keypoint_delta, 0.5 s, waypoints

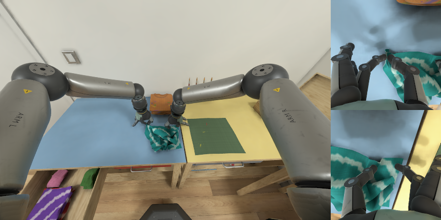R 54 608 474, -6 98 20, 95 0 30, 41, tips 0 -30 145, 23 103 129, 0 29 147, -23 103 129. L -133 588 488, 1 98 20, 100 0 -7, 0, tips 0 13 145, 23 -77 145, 0 -5 147, -23 -84 143. Base. Camera 1412, 0 69 72, 100 0 0

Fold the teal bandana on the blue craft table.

R501505500495501499503501502t500500500i500500500m500500500r500501501 L500500500t500468480i500500500m500544464r500496497 B500500500
